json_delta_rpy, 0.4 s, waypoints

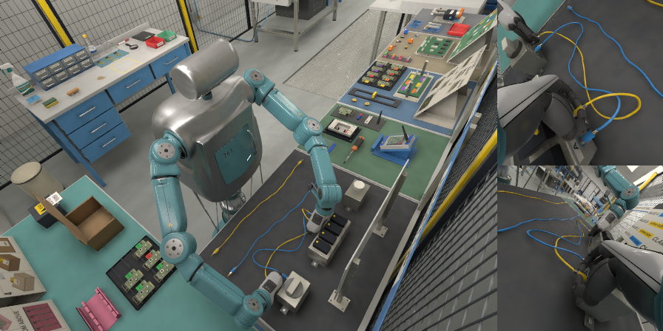R 486 -271 36, -3 21 -98, 3 98 21, 0, tips 18 36 105, 19 55 108, 7 45 63. L 489 24 35, -2 38 -92, 1 93 38, 0, tips 18 -36 105, 19 -56 108, 7 -45 62. Base. Camera 712 -499 1056, -49 46 -74, 77 62 -13

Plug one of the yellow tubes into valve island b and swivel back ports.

{"right": {"position": {"x": 8.3, "y": -0.2, "z": 0.8}, "rotation": {"roll": 0.0, "pitch": 0.0, "yaw": -0.1}, "thumb": {"thumb_x": 2.0, "thumb_y": 18.1, "thumb_z": -11.0}, "index": {"index_x": 3.9, "index_y": -19.9, "index_z": -15.5}, "middle": {"middle_x": 0.0, "middle_y": 0.1, "middle_z": 0.0}}, "left": {"position": {"x": 8.0, "y": 0.3, "z": -0.3}, "rotation": {"roll": 0.0, "pitch": 0.0, "yaw": 0.1}, "grip": 0.01, "thumb": {"thumb_x": 2.7, "thumb_y": -18.1, "thumb_z": -10.0}, "index": {"index_x": 5.0, "index_y": 18.9, "index_z": -14.9}, "middle": {"middle_x": 0.0, "middle_y": 1.0, "middle_z": 0.8}}, "base": {"forward": 0.4, "left": 0.0, "turn_left": 0.0}}
